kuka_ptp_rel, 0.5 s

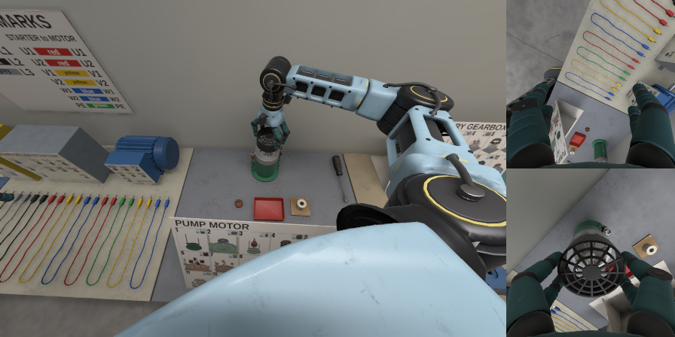R joints 72 58 -75 102 -99 91 21, 478 -268 223, 0 0 -100, -93 -37 0, 77, tips 19 -45 131, 19 48 131, -19 48 131, -19 -45 131. L joints 136 82 -123 113 -80 100 29, 399 383 353, 0 0 -100, 100 0 0, 112, tips 19 66 131, 19 -66 131, -19 -66 131, -19 66 131. Torso joints 848. Base. Head -26 57. Camera 117 -30 684, 48 -24 -84, -43 -90 0

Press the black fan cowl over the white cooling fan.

R: PTP_REL {A1 -1.14, A2 -0.73, A3 -2.85, A4 -1.34, A5 -1.48, A6 -3.64, A7 -0.14}
R: GRIP(61.8)
L: PTP_REL {A1 -0.03, A2 -0.11, A3 -0.01, A4 -0.14, A5 0.05, A6 -0.03, A7 -0.05}
